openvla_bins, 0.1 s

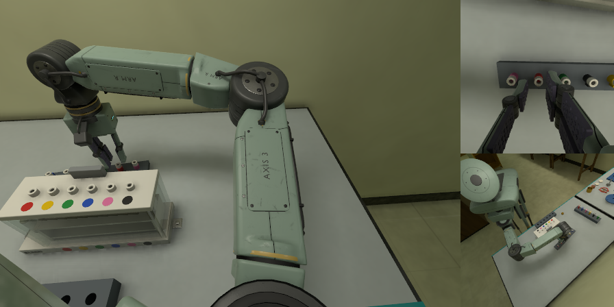R -309 9 561, 1 70 72, -98 15 -13, 26. Base. Head 26 46. Camera 481, 0 -69 -72

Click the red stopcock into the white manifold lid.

128 128 128 128 128 128 55 128 128 128 128 128
